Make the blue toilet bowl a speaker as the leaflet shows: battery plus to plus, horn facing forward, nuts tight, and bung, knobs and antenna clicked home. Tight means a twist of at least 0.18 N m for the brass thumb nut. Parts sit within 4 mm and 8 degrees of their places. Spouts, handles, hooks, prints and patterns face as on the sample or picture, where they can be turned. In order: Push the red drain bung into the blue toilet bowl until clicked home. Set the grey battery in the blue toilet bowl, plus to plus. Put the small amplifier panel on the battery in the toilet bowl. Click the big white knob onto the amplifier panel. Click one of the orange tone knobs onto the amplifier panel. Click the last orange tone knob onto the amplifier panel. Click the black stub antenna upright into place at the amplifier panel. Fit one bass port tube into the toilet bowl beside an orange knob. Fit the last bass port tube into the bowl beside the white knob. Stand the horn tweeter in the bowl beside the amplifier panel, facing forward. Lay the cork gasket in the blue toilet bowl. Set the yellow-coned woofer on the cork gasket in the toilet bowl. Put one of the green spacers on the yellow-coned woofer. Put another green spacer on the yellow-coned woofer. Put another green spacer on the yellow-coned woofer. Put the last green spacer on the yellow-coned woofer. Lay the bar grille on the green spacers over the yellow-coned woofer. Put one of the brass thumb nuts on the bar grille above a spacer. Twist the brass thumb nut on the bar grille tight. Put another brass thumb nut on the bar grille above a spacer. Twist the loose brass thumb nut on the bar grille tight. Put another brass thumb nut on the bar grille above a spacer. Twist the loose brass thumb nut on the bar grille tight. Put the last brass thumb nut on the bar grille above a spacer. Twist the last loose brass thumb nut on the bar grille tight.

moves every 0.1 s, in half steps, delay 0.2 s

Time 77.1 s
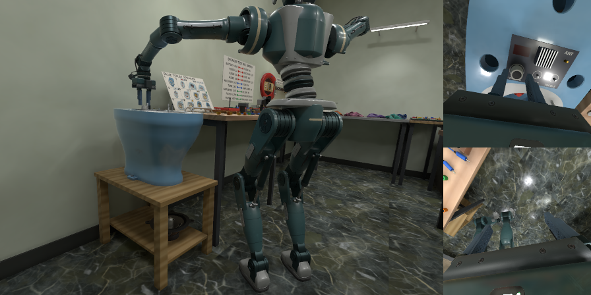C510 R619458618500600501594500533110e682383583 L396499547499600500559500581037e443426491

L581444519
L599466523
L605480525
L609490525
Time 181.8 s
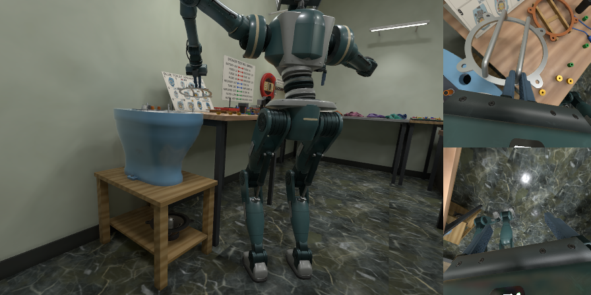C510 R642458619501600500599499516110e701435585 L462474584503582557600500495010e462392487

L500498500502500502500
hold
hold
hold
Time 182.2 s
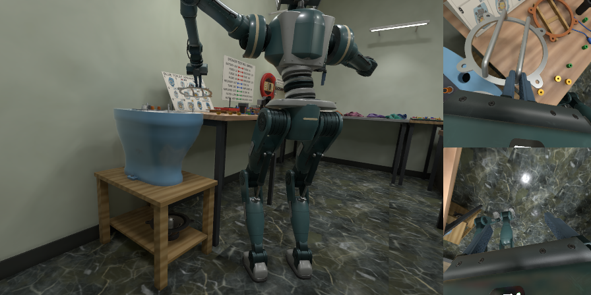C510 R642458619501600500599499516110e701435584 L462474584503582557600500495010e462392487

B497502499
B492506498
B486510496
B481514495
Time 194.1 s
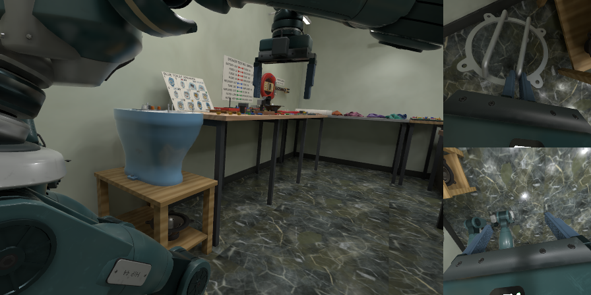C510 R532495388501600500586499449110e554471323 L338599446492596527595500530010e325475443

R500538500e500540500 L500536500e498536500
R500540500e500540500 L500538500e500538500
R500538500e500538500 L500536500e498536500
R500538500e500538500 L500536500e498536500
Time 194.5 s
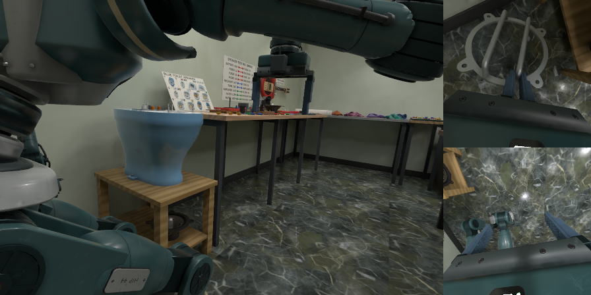C510 R532505388501600500586499449110e554480323 L338609446492596527595500530010e325484443

R500538498e500540500 L498536500e498536500
R502542498e500542498 L500540500e500540500
R500542500e500542500 L500540500e500540500
R500540500e500540500 L500538500e500538500
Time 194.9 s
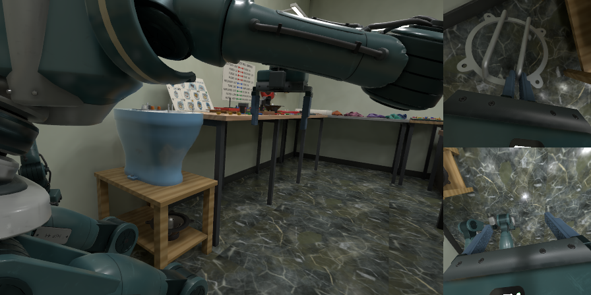C510 R532513388501600500586499449110e554488323 L338617446492596527595500530010e325492443

R500538500e500538500 L500536500e498536500
R500540500e500540500 L500538502e500538500
R500538500e500538500 L500536502e500536500
R500536500e500536500 L500534500e500534500
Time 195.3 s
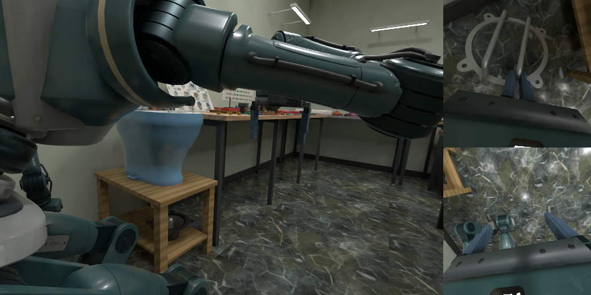C510 R532521388501600500586499449110e554497323 L338625446492596527595500530010e325501443

R500536500e500536500 L500534498e500534500
R500534500e500536500 L500532500e498532500
R500536500e500536500 L498534500e498534500
R500536500e500536500 L498534500e500534500
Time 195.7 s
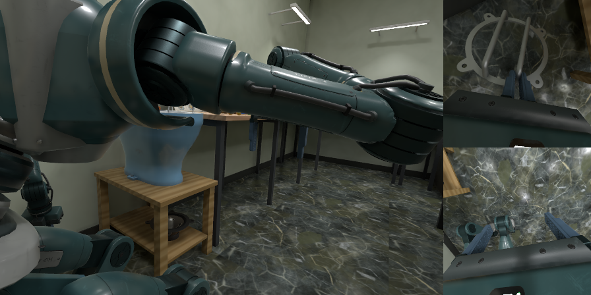C510 R532530388501600500586499449110e554505323 L338634446492596527595500530010e325509443

R500534500e500534500 L500532500e500532500
R500532500e500532500 L500532500e500532502
R500534500e500536500 L500534500e498534500
R502538500e500538500 L500536500e498536500
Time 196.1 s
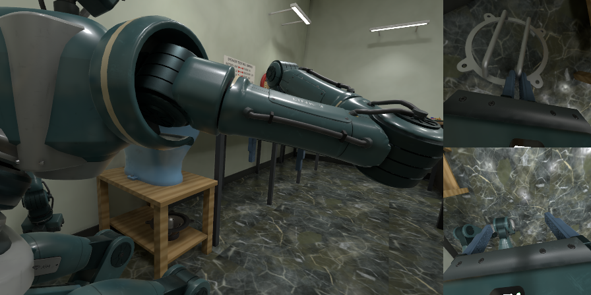C510 R532536388501600500586499449110e554512323 L338641446492596527595500530010e325516443

R500540500e500540500 L500536500e498536500
R500540500e500540500 L500536500e498536500
R500534500e500538502 L500532502e496532500
R500528500e502538504 L498526502e494528498
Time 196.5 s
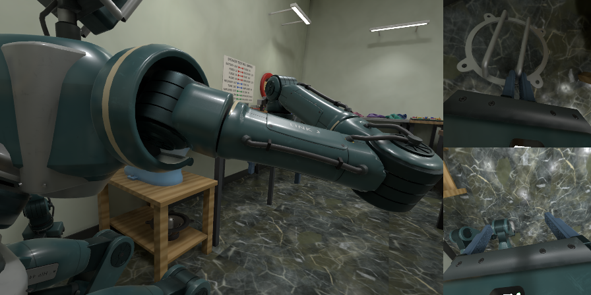C510 R532545388501600500586499449110e554521323 L338649446492596527595500530010e325524443

R500522500e502530504 L500520500e494520498
R500514500e500516500 L500512500e498514500
Re500506498 L500506500e500508500
R500504500
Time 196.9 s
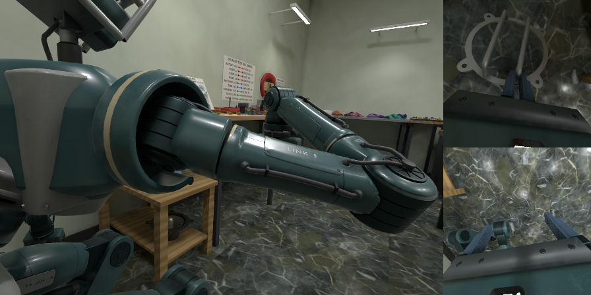C510 R532549388501600500586499449110e554527324 L338654446492596527595500530010e324529443

L500500500
hold
hold
L500514504504500502500
L499532508510500505500e516538503
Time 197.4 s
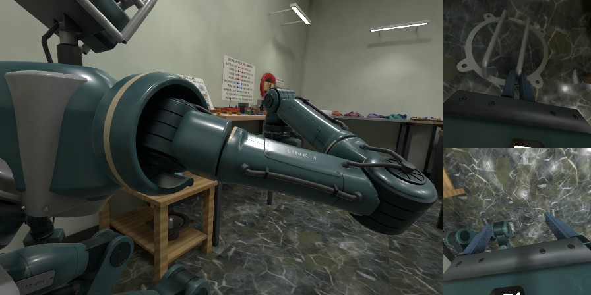C510 R532550388501600500586499449110e554527324 L338654446492596527595500530010e324530443

L499550512516500505500e520560495
L497562514518498507500e525572488
L497568516520498507500e527578480
L497570516520500507500e528580472
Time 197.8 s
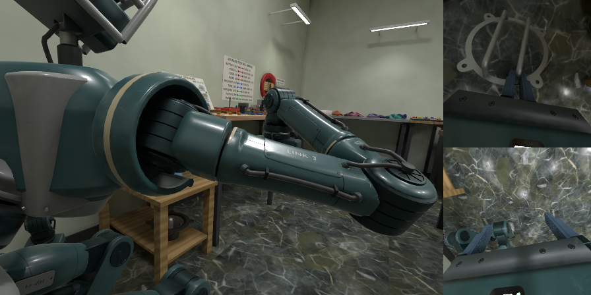C510 R532550388501600500586499449110e554527324 L337662448489593534595500530010e329541442

L497568516520500507500e527580462
L499566516520500507500e529578454
L497566514522500507500e534580444
L497564514520500507500e540578438
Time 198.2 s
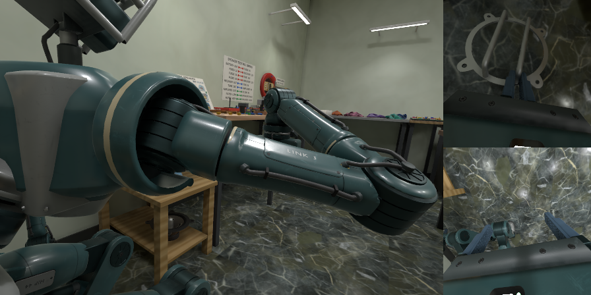C510 R532550388501600500586499449110e554527324 L337679452485586548595500530010e335559434

L497550512516498505500e538564444
L497536510512500505500e533548454
L498518504508500505500
hold
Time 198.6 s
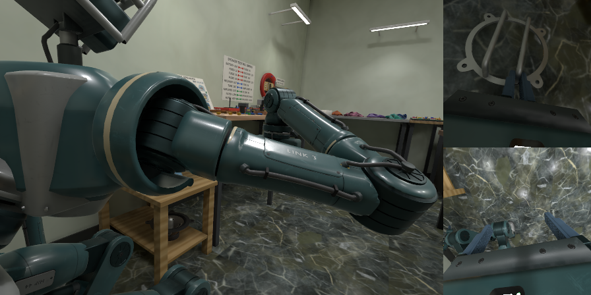C510 R532550388501600500586499449110e554527324 L336690455482580557595500530010e343573422

hold
hold
L500498502
hold
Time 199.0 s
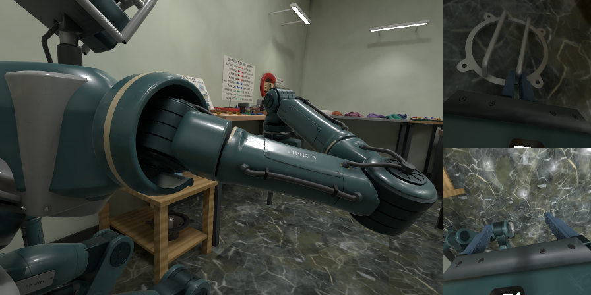C510 R532550388501600500586499449110e554527324 L336692455481579558595501530010e343574421

hold
L509504511504500502500
L521508519506500502500e517514485
L528510524e521518481
L528510526506500502500e527520484
L532512528506500502500
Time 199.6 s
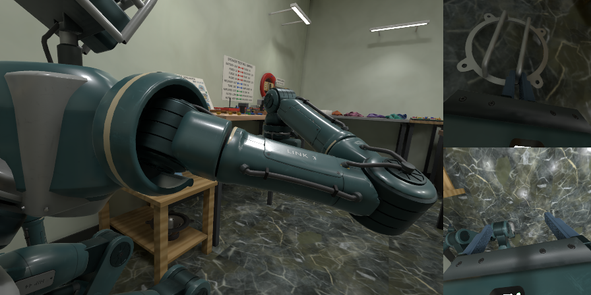C510 R532550388501600500586499449110e554527324 L339693458481578560595500530010e346576419

L532512526506500502500
L528510526506500502500
L525508522506500502500
L513504511
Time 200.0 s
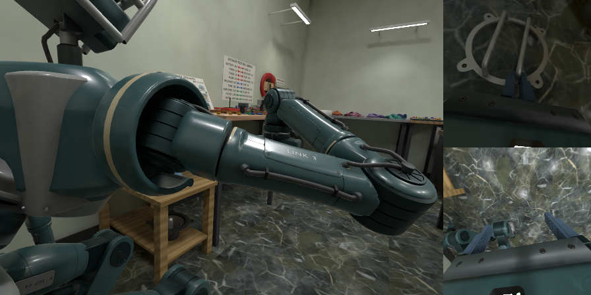C510 R532550388501600500586499449110e554527324 L346696464480576562595500530010e355581418

L504500504
hold
hold
B499501499
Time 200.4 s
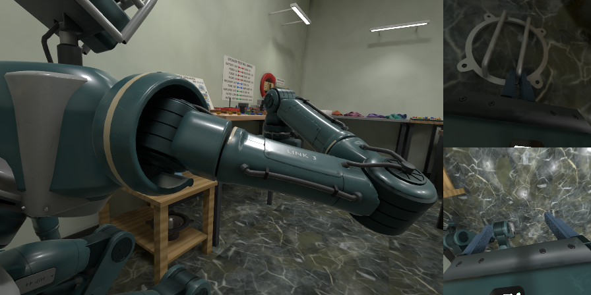C510 R532550388501600500586499449110e554527324 L348697466480575563595500530010e359582417

B498504494
B496509484
B493514472
B490520461
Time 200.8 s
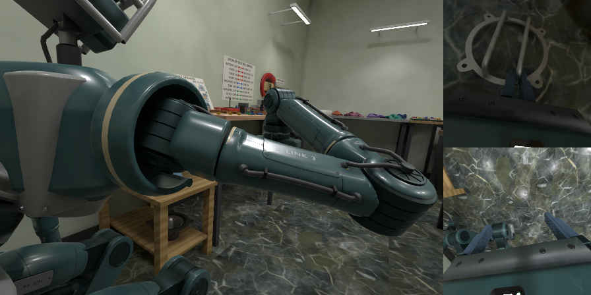C510 R531550387501600500585499447110e552527321 L348697467481575563596500529010e358582419

B488526452
B487530445
B486533439
B485535434
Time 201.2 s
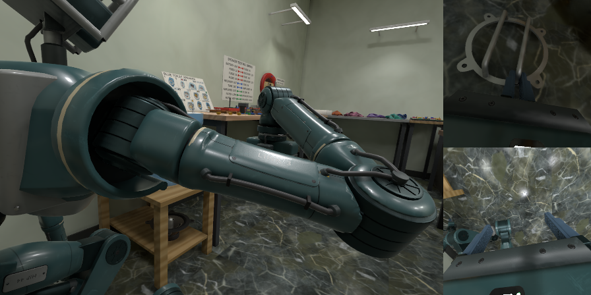C510 R524550374500600500578499437110e535527305 L353697477489575565599500517010e356582429

B484537431
B484537431
B485536433
L500498500 B486533437
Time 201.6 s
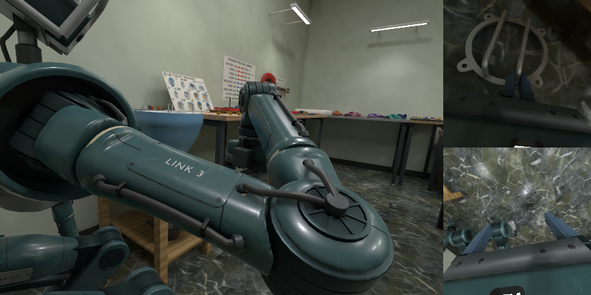C510 R510550357500600500564499423110e506527287 L362697491502575566600500497010e356582444

B487530442
B488527449
B490522459
B492516469
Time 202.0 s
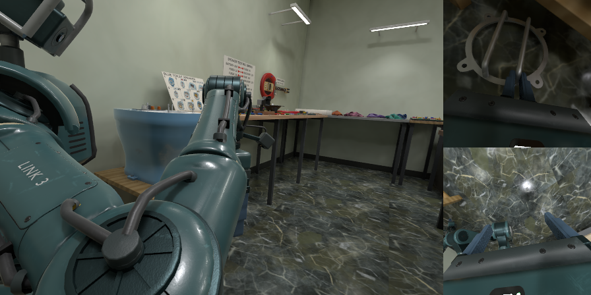C510 R494550343500600500549499413110e479527275 L374697502514575564598500478010e359582456

B495510480
R500500498 B498505491
B498503496
B494507494
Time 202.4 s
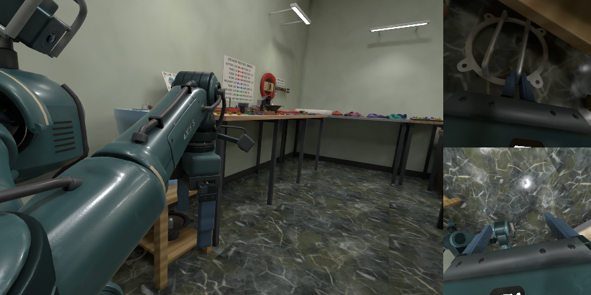C510 R486550338500600499541499409110e468527273 L380697507519575563595500470010e361582461

B489513488
B484519483
B480525478
B476529474
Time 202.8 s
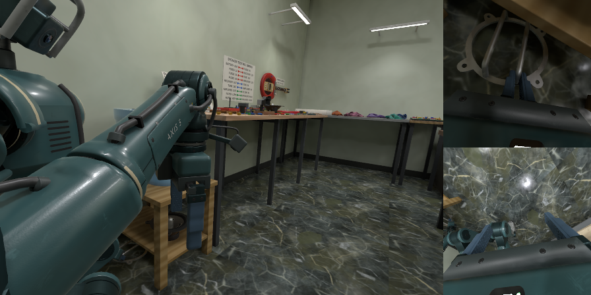C510 R481550338500600499539499408110e459527272 L379697509521575563595500468010e358582464

B474532471
R500500500 B472535469
B471537468
B471537468
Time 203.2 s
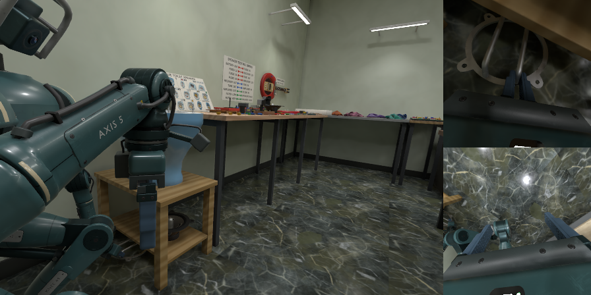C510 R464550337500600499531499405110e435527274 L375697516526575561592500460010e350582474

B472536468
B473535469
B474533470
B476529474
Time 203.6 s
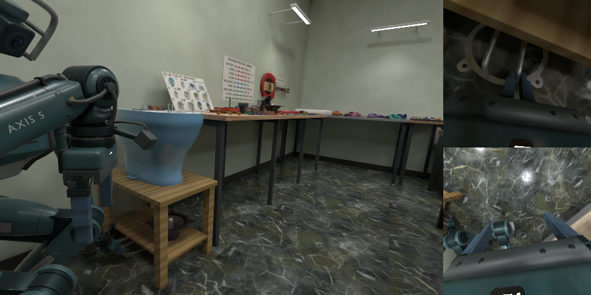C510 R442550339500600499522499402110e408527279 L372697526532575558588500452010e343582486

B480525478
B484520482
B488514486
B493508492
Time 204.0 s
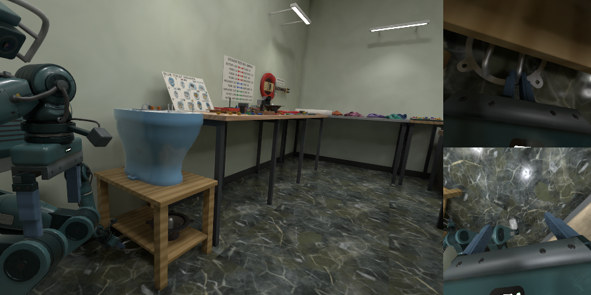C510 R426550341500600499515499401110e389527284 L370697533536575555584500445010e338582495

B497503497
hold
hold
hold
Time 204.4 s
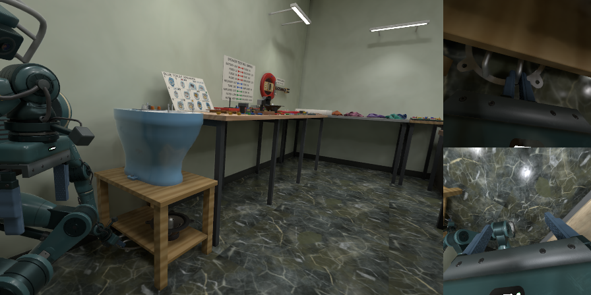C510 R421550342500600499512499401110e385527285 L369697535537575555583500443010e337582497

hold
L498504500502500500500
L496510500502498502500
L496508500
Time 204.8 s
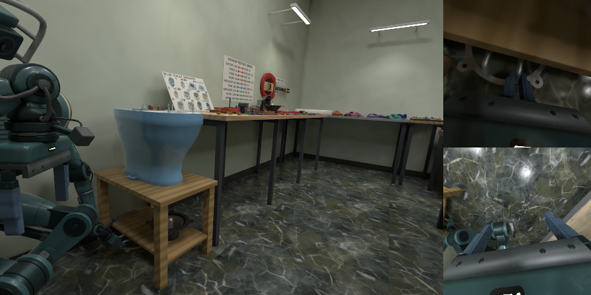C510 R422550342500600499512499401110e385527285 L369698535537575555583501444010e338583495

hold
hold
hold
hold
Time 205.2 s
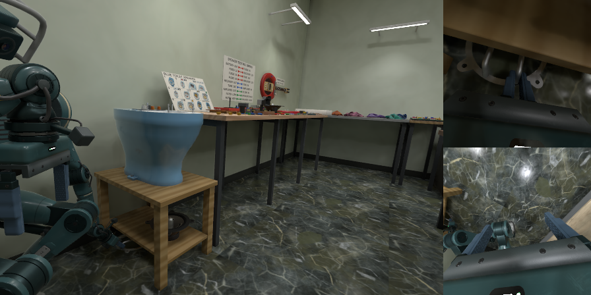C510 R422550342500600499512499401110e385527285 L369699535536576555583501444010e339584492

B500503500
B500506500
B500509500
B500511500
B500513500
B500514500
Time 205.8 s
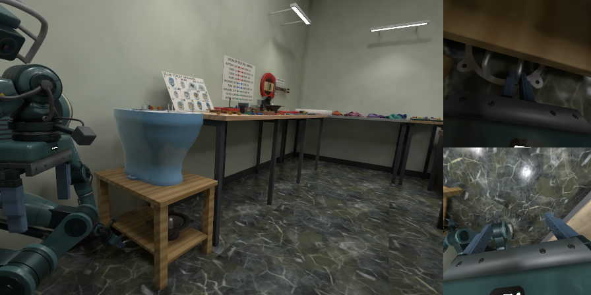C510 R421550345500600499512499401110e384527288 L368699537536576555583501444010e338584496

B499514500
B499514500
B500513500
B500511500
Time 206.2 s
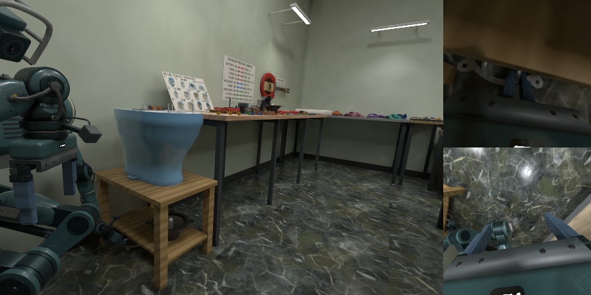C510 R420550351500600499512499401110e383527294 L367699543536576555583501444010e337584502

B500509500
B500507500
hold
hold
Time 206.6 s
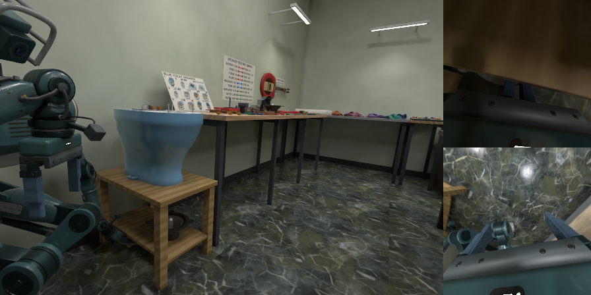C510 R420550356500600499512499401110e383527298 L367699548536576555583501444010e337584506

hold
B500501500
B498503500
B496505500
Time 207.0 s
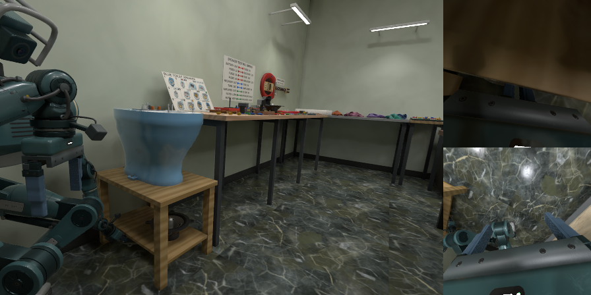C510 R420550356500600499512499401110e383527298 L367699548536576555583501444010e337584506

B494506500
B493508500
B492509500
B491510500
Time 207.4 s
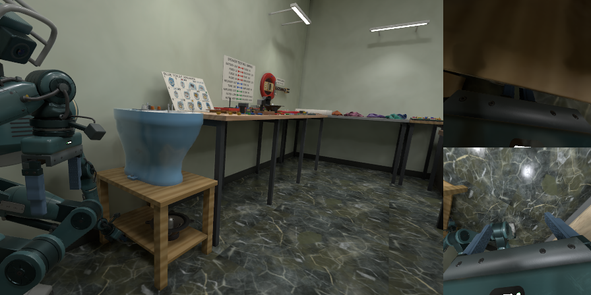C510 R418550358500600499512499401110e380527301 L365699550536576555583501444010e334584508

B490511500
B490511500
B490511500
B491510500
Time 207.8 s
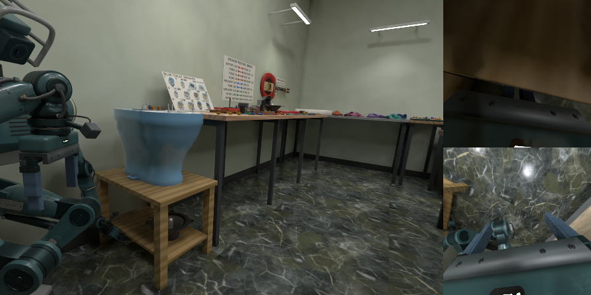C510 R412550362500600499512499401110e376527305 L360699555536576555583501444010e329584512

B493508500
B495506500
B496504500
B498503500
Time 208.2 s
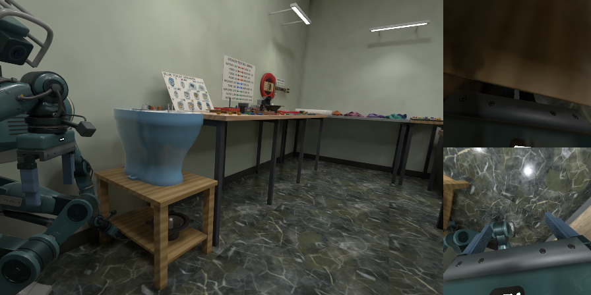C510 R409550365500600499512499401110e372527308 L356699558536576555583501444010e326584516

hold
hold
hold
hold
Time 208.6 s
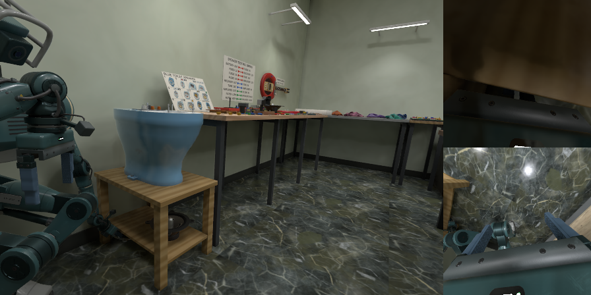C510 R408550366500600499512499401110e371527309 L355699559536576555583501444010e325584516

hold
L500502498500500500500
L500506496498500502500
L502506496498500502500
L498506498498500502500
L496504498e497506484
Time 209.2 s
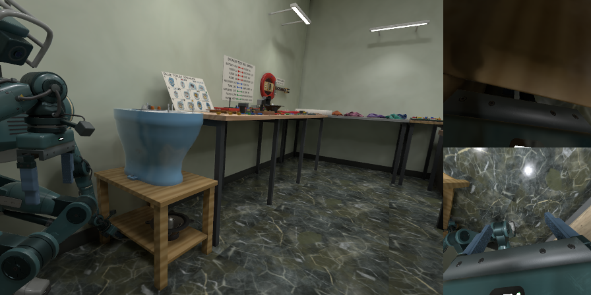C510 R408550366500600499512499401110e371527309 L355700558535577553583501444010e326584514

Le495504490
hold
hold
hold
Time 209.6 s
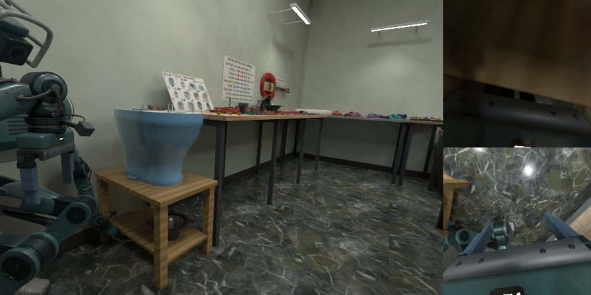C510 R408550366500600499512499401110e371527309 L355701558534578552583501444010e326585513

hold
hold
L502498500
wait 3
L500500500500500500500
L498502500498500502500
L498506498496500502500e503504486
L496508496494500504500e503506480
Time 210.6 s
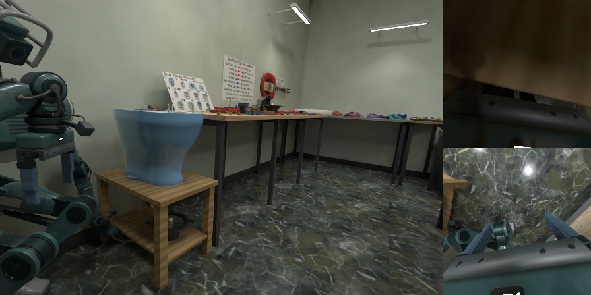C510 R408550366500600499512499401110e371527309 L355701558534578552583501444010e326585513

L492508495e503504488
L492504499496500504500e500500498
Le502500500
L498502500
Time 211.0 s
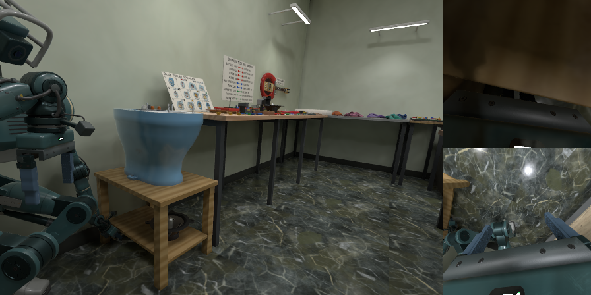C510 R408550366500600499512499401110e371527309 L355702557533580551583501444011e326586510

hold
hold
hold
hold
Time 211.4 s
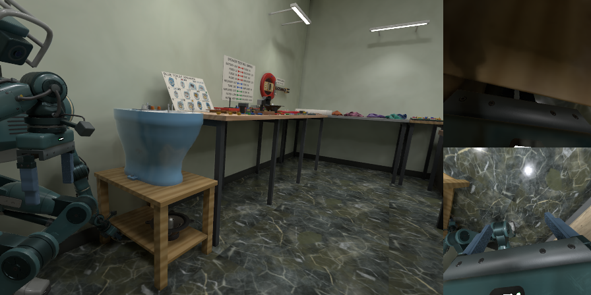C510 R408550366500600499512499401110e371527309 L354702558533580550583501444010e326586510

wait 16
B501501500
hold
L500502500
hold
hold
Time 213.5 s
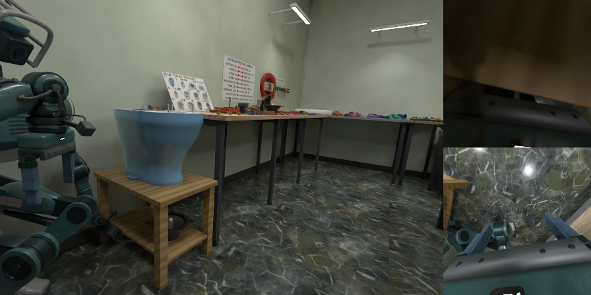C510 R408550366500600499512499401110e372527309 L355702558533580550583501444010e327586510

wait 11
L498502498
hold
hold
hold
hold
L500498500502500500500
B501501500
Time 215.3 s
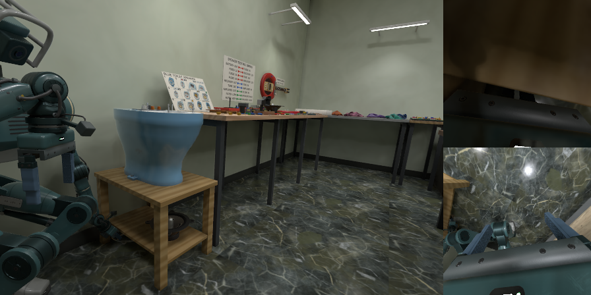C510 R408550366500600499512499401110e372527309 L354702557533580550583501444010e327586510

B502502500
hold
hold
L500498500
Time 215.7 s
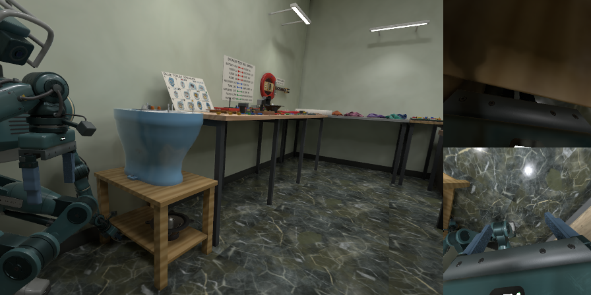C510 R409550367500600499512499401110e372527310 L355702558533580550583501444010e326586511

hold
hold
hold
hold
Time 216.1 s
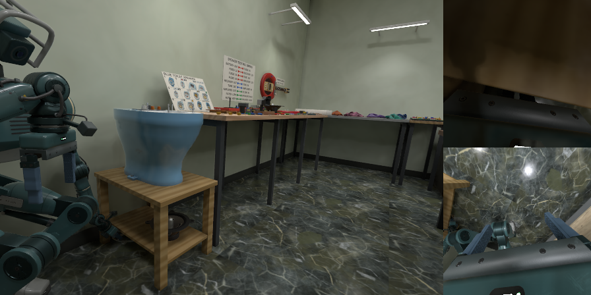C510 R409550367500600499512499401110e372527309 L355702558533580550583501444010e326586511

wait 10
L500500498
L498500496500500502500
L496502494498500502500
L494504494496500504500
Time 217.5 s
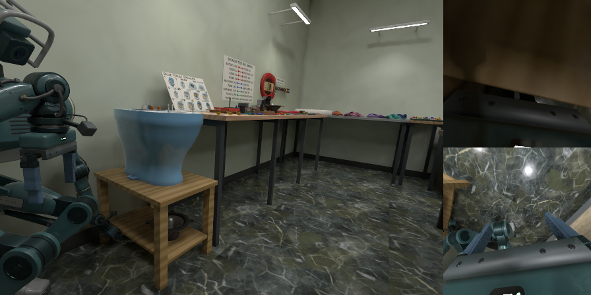C510 R409550367500600499512499401110e372527309 L355702557532580550583502444010e325586511

L494506494
L495508492494500504500
hold
L498504496
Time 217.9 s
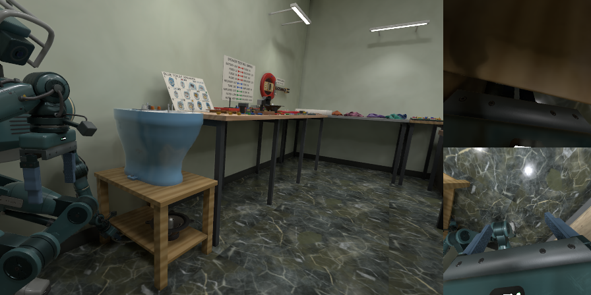C510 R409550367500600499512499401110e372527309 L354703556531582549583502444011e324586512

hold
hold
hold
L498504496496500502500
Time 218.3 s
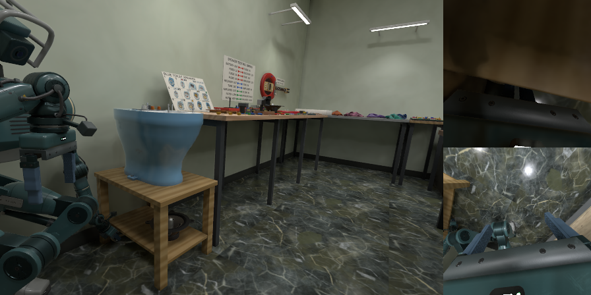C510 R409550367500600499512499401110e372527309 L354703556531582548583502444010e324586512

L500506494494500502500
L501508492492500501500
L503508492e521502489
Le521502489
L498500500502500500500
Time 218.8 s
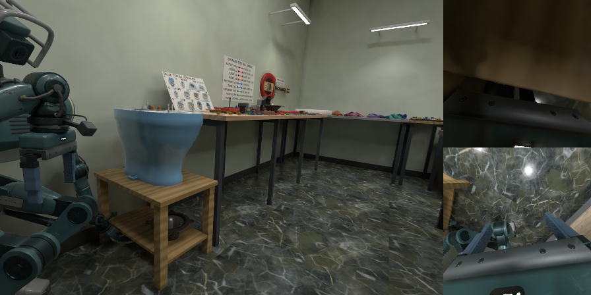C510 R409550367500600500512500401110e372527309 L354703556531583547582501443011e325586512

L496500500500498502500
L498500500500498502500
hold
hold
